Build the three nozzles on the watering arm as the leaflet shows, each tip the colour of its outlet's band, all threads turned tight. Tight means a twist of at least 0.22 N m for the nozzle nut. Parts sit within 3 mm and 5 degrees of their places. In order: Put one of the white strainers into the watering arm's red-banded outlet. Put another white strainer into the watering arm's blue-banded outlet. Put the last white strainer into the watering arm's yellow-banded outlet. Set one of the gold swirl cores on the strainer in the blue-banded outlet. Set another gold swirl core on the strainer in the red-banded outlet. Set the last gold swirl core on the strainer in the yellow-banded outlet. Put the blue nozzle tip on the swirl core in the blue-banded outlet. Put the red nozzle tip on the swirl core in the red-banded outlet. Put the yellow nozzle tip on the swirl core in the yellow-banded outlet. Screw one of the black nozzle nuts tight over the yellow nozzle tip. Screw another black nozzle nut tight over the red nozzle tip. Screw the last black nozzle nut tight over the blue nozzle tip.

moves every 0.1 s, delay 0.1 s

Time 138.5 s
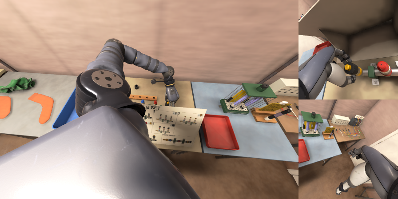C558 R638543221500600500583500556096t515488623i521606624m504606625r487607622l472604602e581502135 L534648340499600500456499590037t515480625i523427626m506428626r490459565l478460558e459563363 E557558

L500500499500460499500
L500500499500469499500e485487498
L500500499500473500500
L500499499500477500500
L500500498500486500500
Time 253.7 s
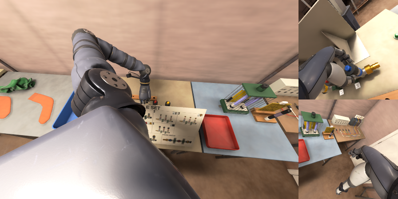C558 R638543221500600500583500556096t515488623i521606624m504606625r487607622l472604602e581502135 L489648343499600500493500600037t515480624i524427625m506427625r490460564l479460558e434551357 E557558

L499500499500447499500r500500502l500500501
L499500499501447499500e479475486
L499500499501450500500
L499499500500468500500
hold
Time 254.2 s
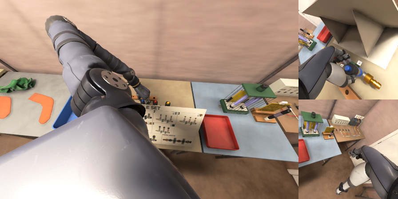C558 R638543221500600500583500556096t515488623i521606624m504606625r487607622l472604602e581502135 L489648343499600500415499553037t515480624i524427625m506427625r490460566l478461559e424538350 E557558

hold
hold
hold
L500500499
L500500498
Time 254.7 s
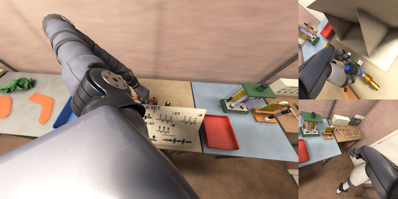C558 R638543221500600500583500556096t515488623i521606624m504606625r487607622l472604602e581502135 L488648343500600500413500550037t515480624i524427625m506427625r490460566l478461559e423537349 E557558

hold
hold
L501500500
hold
hold
L499500500t500495500i500505500m500505500
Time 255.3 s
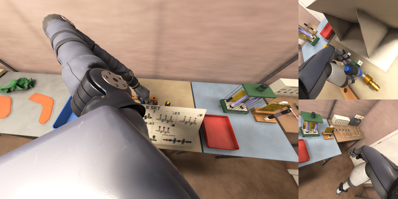C558 R638543221500600500583500556096t515488623i521606624m504606625r487607622l472604602e581502135 L489648343500600500413500550037t515480624i524427625m506427625r490460566l478461559e423537349 E557558

L499501501
Lt499500500i500505500m500505500
L500500501500505499500t500497499i500501499m500501499
L501500500500523499500t500489498i499503499m500504498r500500498l501500498
L500501500500542500500t501482496i499506498m500506497r500500497
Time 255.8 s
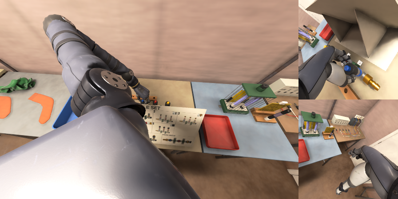C558 R638543221500600500583500556096t515488623i521606624m504606625r487607622l472604602e581502135 L488648343500600500417500556031t516477624i524431625m506431625r490460566l478461559e423537349 E557558

L500501500500551501500i499507499m500507498r500500497l501500497
L501500500500554501500t500483496i499508499m500507498r500500497
L501500500500554500500r500500497l500500498
L501500500500554500500i499508498r500500497l500500498
L501500499500554500500r500500497l500500498
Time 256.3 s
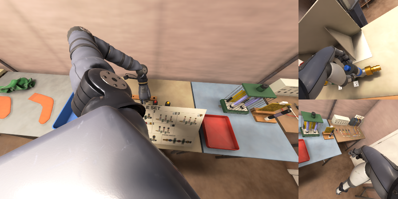C558 R638543221500600500583500556096t515488623i521606624m504606625r487607622l472604602e581502135 L488648343501600500497500600029t516476624i524432626m506432625r490460561l479460555e432548356 E557558

L501500499500554500500
L501500500500554500500r500499497l500499498e526516509
L501500499501554501500
L501500499501554501500
L500500499500554500500t499483496r499499499l500499499
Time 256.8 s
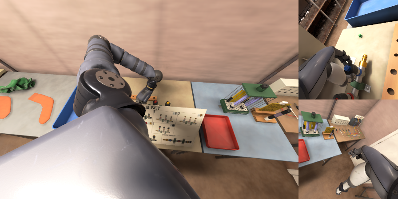C558 R638543221500600500583500556096t515488623i521606624m504606625r487607622l472604602e581502135 L488648344500600500582500557029t516476624i524432625m506432625r490459557l479459552e445558360 E557558

L500501499500554500500
L500501500500550500500
L500500500500532500500t495484496r500498499l500499499
L500500499
Lt491485495
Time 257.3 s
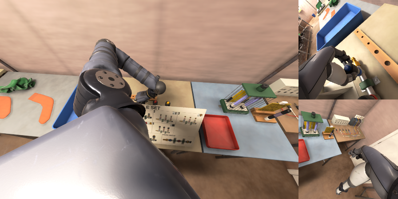C558 R638543221500600500583500556096t515488623i521606624m504606625r487607622l472604602e581502135 L489648344500600500599500483027t521474624i524432625m505432625r490457556l478458551e450562361 E557558

hold
L500500499500499500500t493489497i500506498m501505498
L500501499500490500500t497496500i500502500m500502500
L500501499500481500500t500501500i500499500m500499500
L500501499500476500500t500502500i499498500m500498500
